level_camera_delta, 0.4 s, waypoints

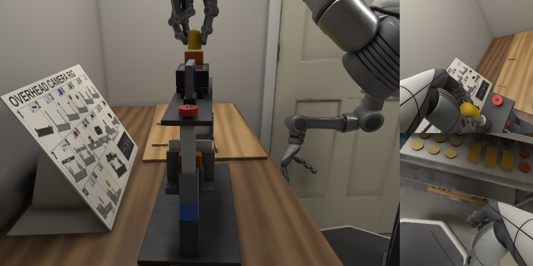R 426 621 1201, 52 78 -35, -81 58 9, 104, tips 9 -10 133, 25 112 135, 7 113 135, -11 113 131. L -10 30 707, 0 100 0, 85 -1 -53, 21, tips 15 -31 134, 25 -69 135, 6 -69 135, -11 -46 60. Base. Camera 1177, 0 33 94, 100 0 0

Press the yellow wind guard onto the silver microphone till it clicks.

R500500500t500500500i500500500r500500500 L501502500500500500485t499481494i499510497m500509496r500501501 B500500500
